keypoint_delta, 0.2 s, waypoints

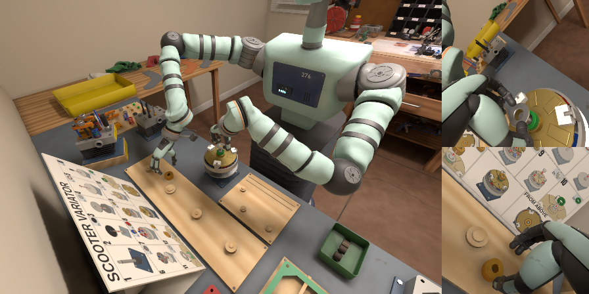R -217 523 496, 0 100 0, -76 0 -65, 45, tips 13 10 105, 20 69 106, 5 68 106. L -18 447 513, 0 100 0, 72 0 -70, 16, tips 13 -19 91, 15 -58 92, 5 -38 54. Base. Camera 580, -2 66 75, 100 4 0

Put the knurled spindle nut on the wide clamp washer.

R498522500496500497503499502t500502500i500498500m500498500 L500511500496499503503499496t499498499i500504499m500500500 B500500500
